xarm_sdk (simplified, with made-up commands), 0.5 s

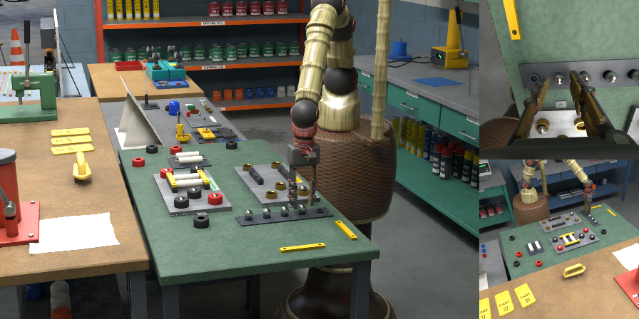R 374 467 48, -1 -1 -100, 100 -5 0, 44. Base. Camera 1176 2330 832, -29 -91 -31, -95 31 0
arm.set_servo_cartesian([373.6, 467.2, 47.9, -179.7, 0.6, 87.0])
arm.set_gripper_position(282)
base.move(0.0, 0.0, 0.0)

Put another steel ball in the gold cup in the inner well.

arm.set_servo_cartesian([372.9, 466.4, 35.2, -179.8, 0.2, 87.0])
arm.set_gripper_position(209)
